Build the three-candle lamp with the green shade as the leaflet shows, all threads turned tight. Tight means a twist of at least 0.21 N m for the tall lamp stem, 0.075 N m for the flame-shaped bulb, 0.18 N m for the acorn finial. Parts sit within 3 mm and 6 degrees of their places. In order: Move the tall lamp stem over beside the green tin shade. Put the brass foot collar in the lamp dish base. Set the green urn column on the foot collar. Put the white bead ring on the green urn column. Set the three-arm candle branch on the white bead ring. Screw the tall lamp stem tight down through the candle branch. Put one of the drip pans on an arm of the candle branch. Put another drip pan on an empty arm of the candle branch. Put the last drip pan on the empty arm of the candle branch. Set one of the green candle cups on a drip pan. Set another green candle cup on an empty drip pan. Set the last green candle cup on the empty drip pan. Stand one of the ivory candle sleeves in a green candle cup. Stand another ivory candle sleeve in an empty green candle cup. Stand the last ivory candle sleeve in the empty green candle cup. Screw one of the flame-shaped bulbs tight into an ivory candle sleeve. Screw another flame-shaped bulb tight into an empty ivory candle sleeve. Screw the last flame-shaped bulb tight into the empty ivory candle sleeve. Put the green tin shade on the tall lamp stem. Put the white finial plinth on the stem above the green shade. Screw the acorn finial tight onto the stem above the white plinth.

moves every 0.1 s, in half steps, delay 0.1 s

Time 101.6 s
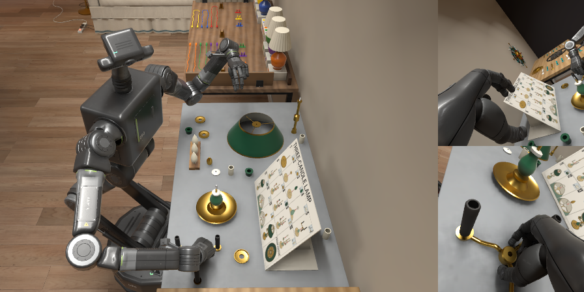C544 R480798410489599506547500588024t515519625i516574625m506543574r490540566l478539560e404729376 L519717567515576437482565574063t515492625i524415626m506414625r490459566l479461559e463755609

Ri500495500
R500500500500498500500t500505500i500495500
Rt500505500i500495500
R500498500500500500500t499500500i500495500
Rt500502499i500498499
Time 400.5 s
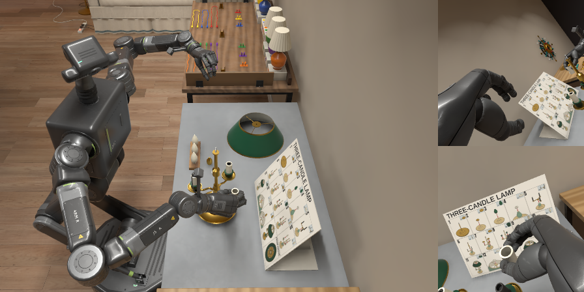C544 R513739438532555577592500462019t515529624i523562625m507563625r490543556l478541551e413721361 L489703568540570441461571559040t515481625i523426626m506426625r490460566l479461560e389702625

R493500508
R493500508
R493500508
R493500508
R493500508498500501500
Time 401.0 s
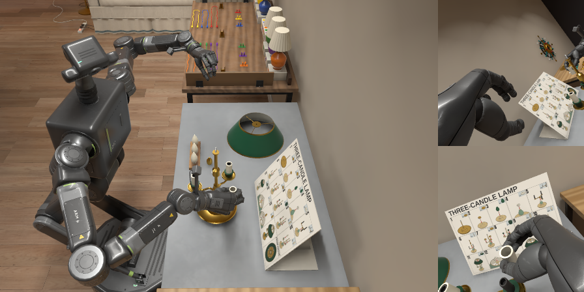C544 R511739440532555577592500461019t515529624i523562625m507563625r490543556l478541551e413722362 L489703568540570441461571559040t515481625i523426626m506426625r490460566l479461560e389702625

R493500508
R496500509
R495502507
R495502507
R492502506498500501500
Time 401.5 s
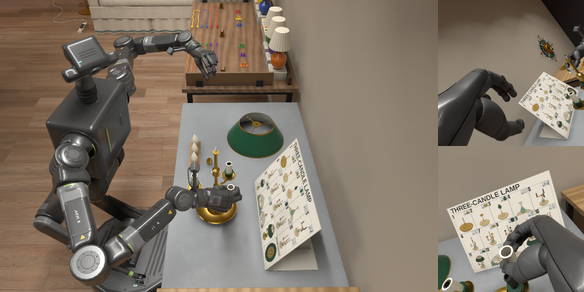C544 R509740443532556576592500461019t515529624i523562625m507563625r490543556l478541551e414723362 L489703568540570441461571559040t515481625i523426626m506426625r490460566l479461560e389702625

R492502506
R494502505
R495502507
R496502506498500501500
R496502505
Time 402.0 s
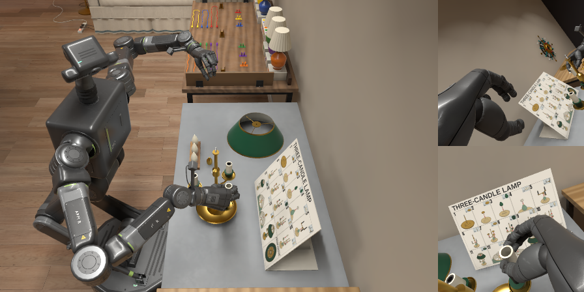C544 R508740445532557576592500461019t515529624i523562625m507563625r490543556l478541551e414724363 L489703568540570441461571559040t515481625i523426626m506426625r490460566l479461560e389702625

R496502505
R494502505
R496500505
R496502505498500501500
R496502505
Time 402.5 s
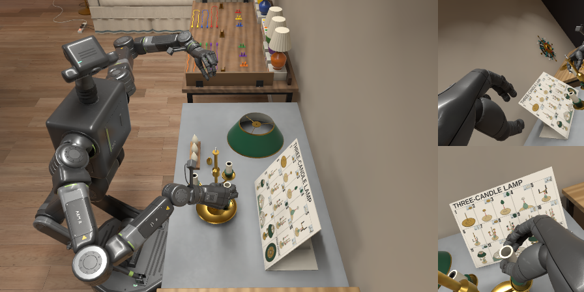C544 R506741446532558575592500461019t515529624i523562625m507563625r490543556l478541551e414725363 L489703568540570441461571559040t515481625i523426626m506426625r490460566l479461560e389702625

R496502506
R497504504
R500506500
R501506497
R501504497
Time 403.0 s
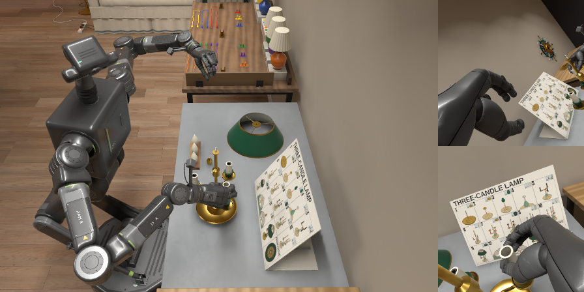C544 R506742448531558575592500461019t515529624i523562625m507563625r490543556l478541551e415726364 L489703568540570441461571559040t515481625i523426626m506426625r490460566l479461560e389702625

R499504498
hold
R501502497
R501502497
R501504497
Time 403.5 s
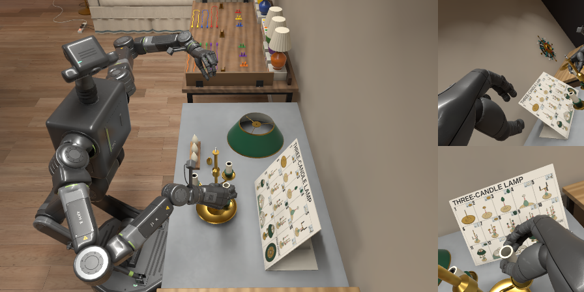C544 R506743448531558575592500461019t515529624i523562625m507563625r490543556l478541551e414726364 L489703568540570441461571559040t515481625i523426626m506426625r490460566l479461560e389702625

R499504498t500513496i500494498m500494497
R500506500
R500508500
R501510497
R501510497
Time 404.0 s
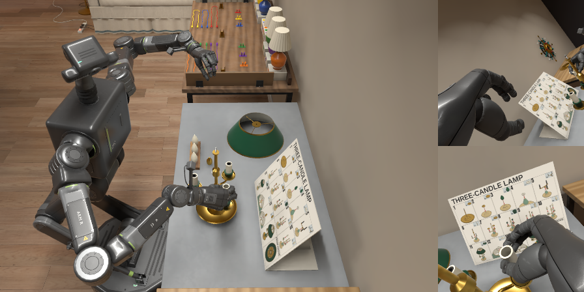C544 R506745448531558575592500461019t514529624i524562625m507564625r490543556l478541551e414727364 L489703568540570441461571559040t515481625i523426626m506426625r490460566l479461560e389702625

R501510497
R499510498
R499510498
R502510499e502498499
R502510499t502513497
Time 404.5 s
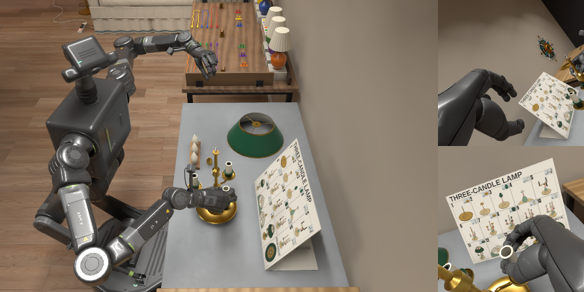C544 R506748448531558575592500461019t514529624i524562625m507564625r490543556l478541551e413728364 L489703568540570441461571559040t515481625i523426626m506426625r490460566l479461560e389702625

R501508497
R499510498
R501510497
R501510497
R501510497
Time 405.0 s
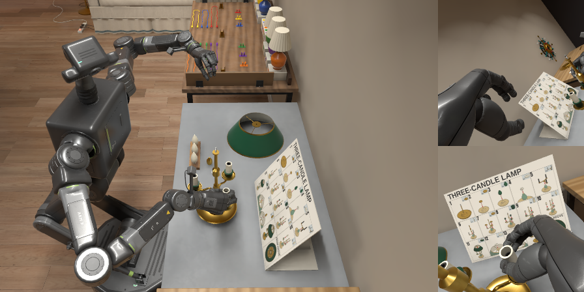C544 R506751448531558575592500461019t515529624i524562625m507564625r490543556l478541551e413729364 L489703568540570441461571559040t515481625i523426626m506426625r490460566l479461560e389702625

R500512500
R500510500
R499508498
R501506497
R501504497
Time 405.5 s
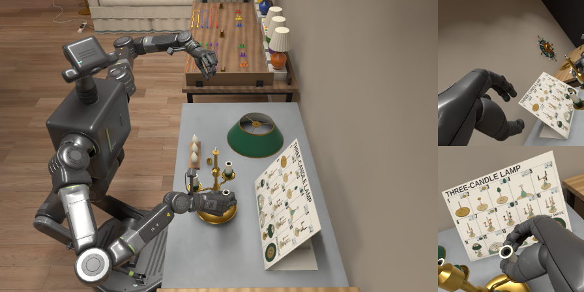C544 R506753448531558575592500461019t515529624i524562625m507564625r490543556l478541551e413730365 L489703568540570441461571559040t515481625i523426626m506426625r490460566l479461560e389702625

R499504498
hold
hold
hold
hold
hold
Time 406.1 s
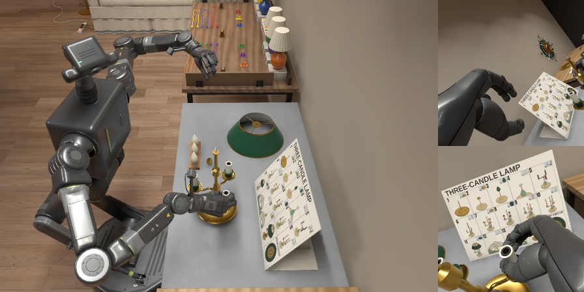C544 R506754448531558575592500461019t515529624i524562625m507563625r490543556l478541551e413731365 L489703568540570441461571558040t515481625i523426626m506426625r490460566l479461560e389702625

R502500499t501507498i499497499m500497499
Rt499500500i500499500m500499500
Rt500499500i500501500m500501500
Rt500499500i500502500m500502500
Rt500498500i500502500m500503500
Rt500498500i500503500m500503500
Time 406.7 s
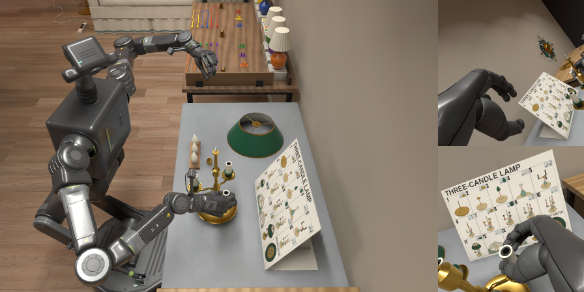C544 R506754448531559575592500461023t515527625i524564625m507565625r490543556l478541551e413731365 L489703568540570441461571559040t515481625i523426626m506426625r490460566l479461560e389702625

Rt500497500i500503500
Rt500498500i500503500r500499502l501498503
Rt500499500m499501500r500498506l500498505
R499496498t500496500i500505500m499505500r500498505l500499504
R499492498t500494500i500507500m499507500r500497504l500500502
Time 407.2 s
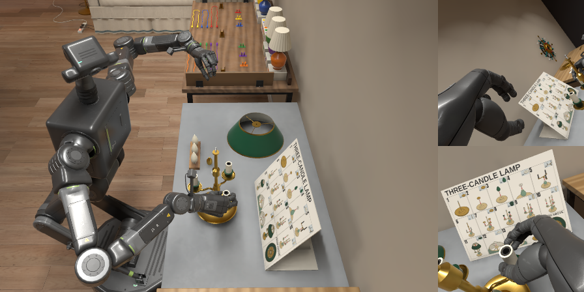C544 R506754448531559575592500461029t515524625i524568625m507568625r490542558l479540553e413731365 L489703568540570441461571559040t515481625i523426626m506426625r490460566l479461560e389702625

R501478497m500506500r500498503l501500502
R501456497r500499503
R502430499
R501408497l500500502
R498392501r500501501e523448493
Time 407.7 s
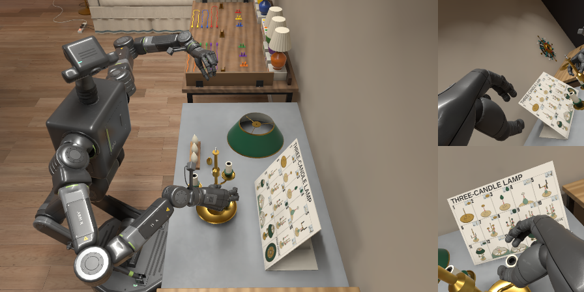C544 R506743448531558575592500461041t515519625i524575625m506575625r490539564l479539557e414727364 L489703568540570441461571559040t515481625i523426626m506426625r490460566l479461560e389702625

R497386504498498501500r500501501l500500502e529440496
R495386516495494503500r500501501
R491386530491490505500r500500501
R484392547487486505500r500500501
R478406563480482506500
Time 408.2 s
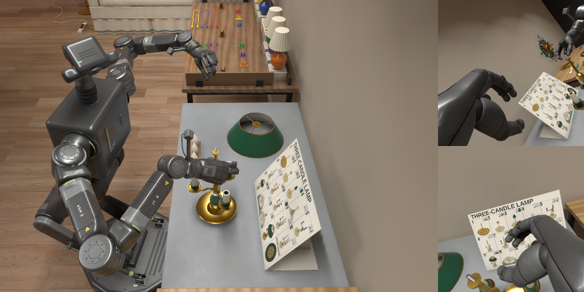C544 R504713452527563573594500466042t515518625i524575625m506575625r490540566l478539559e423713364 L489703568540570441461571559040t515481625i523426626m506426625r490460566l479461560e389702625

R475428574477478507500
R472454577476476506500e570442552
R472476577476476506500e561448552
R471492575475478504500
R471508578475476504500
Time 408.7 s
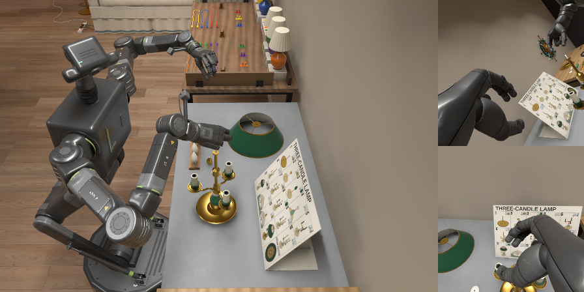C544 R497701470511577563599500483042t515518625i524575625m506575625r490540566l478539559e441698376 L489703568540570441461571558040t515481625i523426626m506426625r490460566l479461560e389702625

R471530578476476501500
R471552575476478501500
R470578576475478499500
R471598578477476498500
R471608578477476498500e537524571
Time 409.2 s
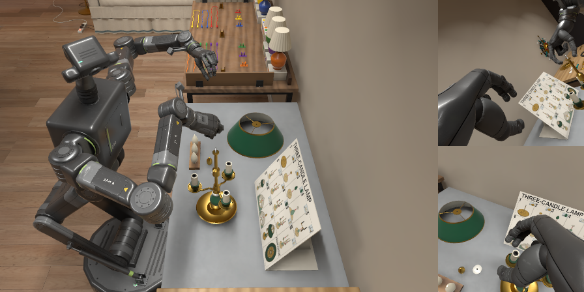C544 R488714492497591542600500506042t515518625i524575625m506575625r490540566l478539559e454694392 L489703568540570441461571559040t515481625i523426626m506426625r490460566l479461560e389702625

R469610579476478497500e536524578
R468610577475478495500e532528585
R468612577477476494500e527534592
R469612579477476494500e523536596
R468610577478478491500e516538600
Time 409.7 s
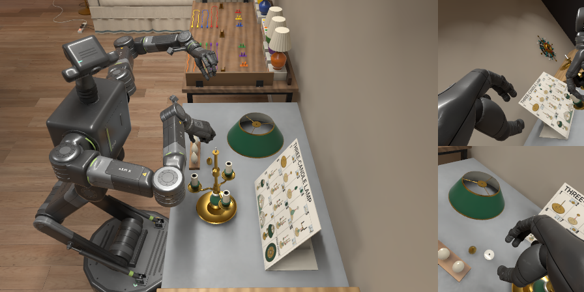C544 R479744512494598520596500528042t515518625i524575625m506575625r490540566l478539559e463702413 L489703568540570441461571559040t515481625i523426626m506426625r490460566l479461560e389702625

R469608575478478491500e504566599
R471594567480480492500e489592589
R474580554485484492500e479598572
R484552535490490494500e478572549
R491530518495494496500e485544528
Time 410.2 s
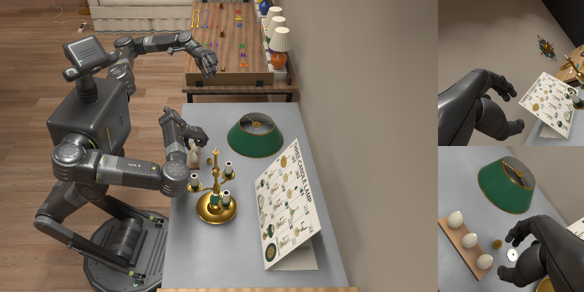C544 R472770529499600501590500544042t515518625i524575625m506575625r490540566l478539559e462720437 L489703568540570441461571558040t515481625i523426626m506426625r490460566l479461560e389702625

R496512506499498498500e491524514
hold
hold
hold
hold
R496502497e496510502
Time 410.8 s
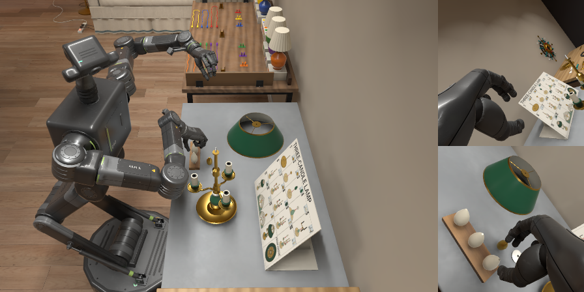C544 R472772531500600500589500546042t515518625i524575625m506575625r490540566l478539559e460727440 L489703568540570441461571559040t515481625i523426626m506426625r490460566l479461560e389702625

R494506496e492522502
R494518496e485534501
R495532496e482538500
R498546496e475550499
R499554498e470554499
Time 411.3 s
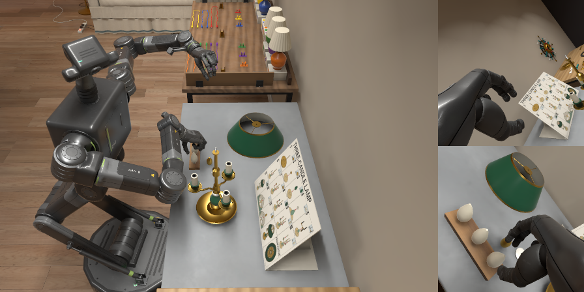C544 R470778531500600500589500546042t515518625i524575625m506575625r490540566l478539559e457733440 L489703568540570441461571559040t515481625i523426626m506426625r490460566l479461560e389702625

R501550497e470550499
R501542497e473544500
R501526497e480530501
R499512498
hold
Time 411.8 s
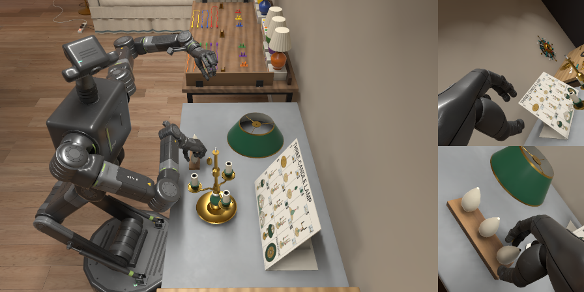C544 R470788531500600500589500546042t515518625i524575625m506575625r490540566l478539559e450745439 L489703568540570441461571558040t515481625i523426626m506426625r490460566l479461560e389702625

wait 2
Rt500503500i500497500m500498500
Rt500505500i500495500m500495500
Rt500505500i500495500
R502498499500498500500t500505500i500495500m500495500
Rt500504500i500495500m500495500
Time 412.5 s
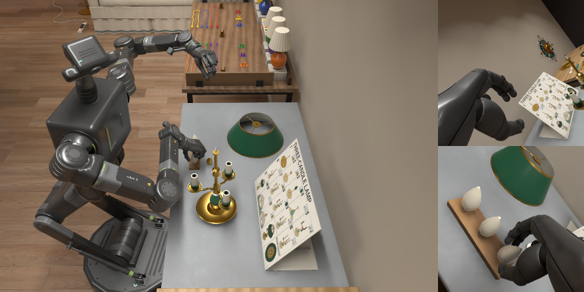C544 R470789531500600500589500545033t515523625i524571625m506571625r490540566l478539559e450745439 L489703568540570441461571558040t515481625i523426626m506426625r490460566l479461560e389702625

Rt500504500i500495500m500495500
Rt500505500i500495500m500495500
R499498498500502500500t500503500i500499500m500499500
Rt500507498i499498499m500499499r500500499l500500499
R499500498t501512496i499496498m500497498r500500497l501500497
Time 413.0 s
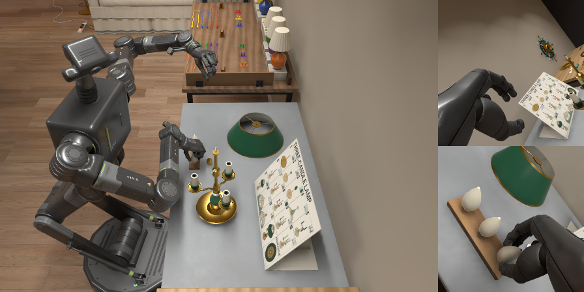C544 R470789531500600500589500546026t515525625i524566626m506566626r490540566l478539559e450745439 L489703568540570441461571559040t515481625i523426626m506426625r490460566l479461560e389702625

Ri499494498m500495498
R501498497t501511497i499493498m500494498r500500497
R501494497r500500497l501500498
R501484497l500500498
R499472498r500500497l500500498
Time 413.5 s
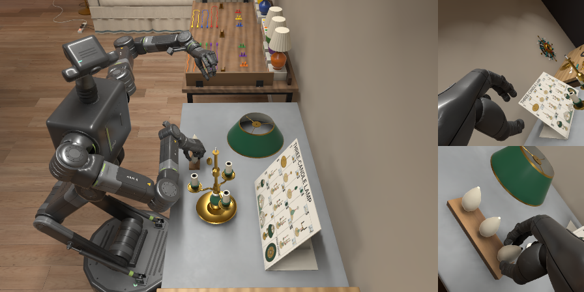C544 R470788531500600500589500545024t515527624i524566625m507567625r490540562l479539556e450745439 L489703568540570441461571558040t515481625i523426626m506426625r490460566l479461560e389702625

R500454500r500500497l500500498
R502434499
R511418495500496500500r500501498l500501498e527458504
R524410490500494500500e544424493
R544406484500490500500e555386481
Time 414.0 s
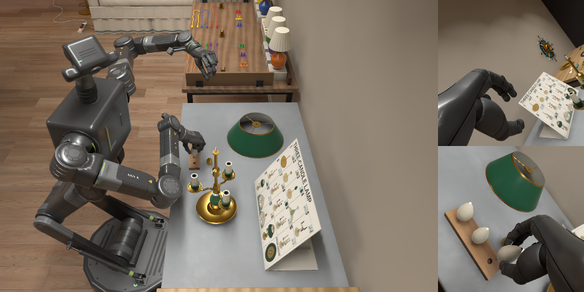C544 R471775530500600500589500546024t515527624i524566625m507567625r490540558l479540553e454740440 L489703568540570441461571558040t515481625i523426626m506426625r490460566l479461560e389702625

R563404479501486502500r499501499l500501499e551368467
R580404472501482502500e539360457
R592404468501478502500e523370457
R596406464500476500500r500501499l500501499e509406461
R594408460500474500500e502442470
